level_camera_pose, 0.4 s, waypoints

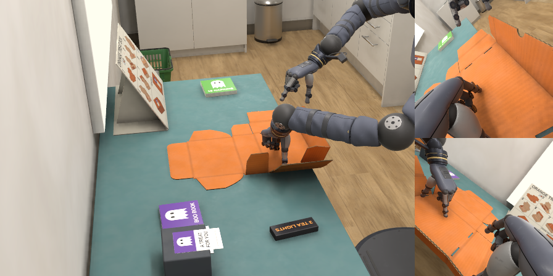R 265 852 1729, -22 94 -24, -89 -30 -36, 61, tips 15 -5 124, 15 98 126, 6 44 74, -10 40 66, -21 39 60. L 189 939 1501, 0 100 -1, 13 -1 -99, 72, tips 16 13 123, 15 -106 124, 6 -44 74, -10 -41 66, -22 -39 60. Base. Camera 952, -2 50 87, 100 4 0
R566713682478594476411470464061t500500500i500500500m500500500r500500500l500500500 L547735625500600499513499401072t500500500i500500500m500500500r500500500l500500500 B500500500

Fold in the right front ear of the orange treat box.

R566713682478595476411470464061t500499500 L547738625500600499513499401072i500499500m501500500
